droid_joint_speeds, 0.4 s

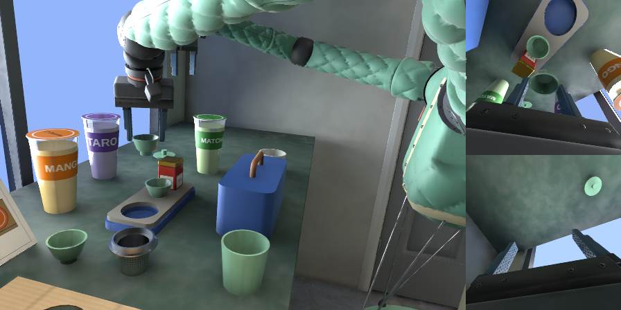R joints 100 21 -83 69 94 -102 49, 939 -61 255, 0 0 -100, 0 100 0, 110. L joints -37 114 35 110 113 -64 -25, 720 448 151, 16 -23 -96, 82 57 0, 56. Torso joints 479. Camera 285 1015 327, 36 -89 -29, -92 -40 6

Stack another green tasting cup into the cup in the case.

[0.00, 0.00, 0.00, -0.01, 0.00, 0.00, -0.01, 0.00, -0.01, -0.18, -0.05, 0.13, -0.08, -0.05, -0.42, 0.58, 0.000]
